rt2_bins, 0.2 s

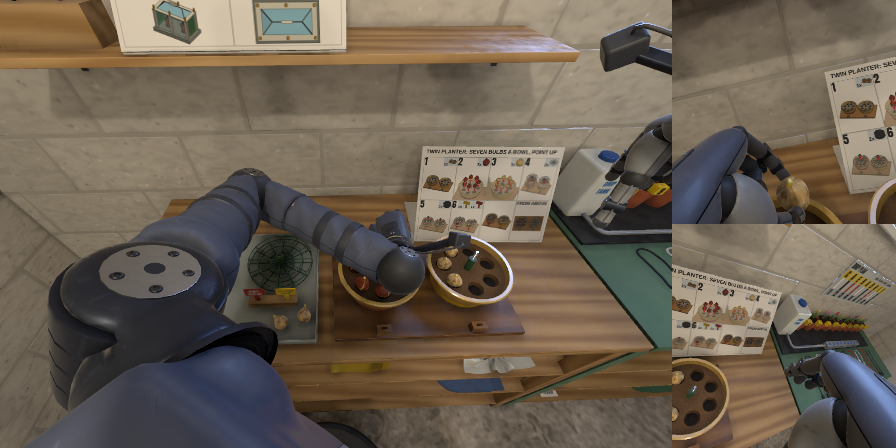R 553 -27 462, 0 0 -100, 100 0 0, 96, tips 15 -12 123, 21 106 124, 4 106 125, -13 107 122, -28 104 102. L 510 218 218, 54 1 -84, -48 -82 -32, 16, tips 15 -25 124, 15 -67 125, 7 -45 63, -10 -43 56, -22 -42 51. Base. Head 43 47. Camera 108 55 697, 49 46 -74, 68 -73 0

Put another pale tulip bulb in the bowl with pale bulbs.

0 128 128 128 128 128 128 0 128 128 128 128 128 128 128 128 128 128 128 128 128 128 128 146 88 127 122 122 127 251 128 128 128 128 128 128 128 128 128 128 128 128 128 128 128 128 128 128 128 128
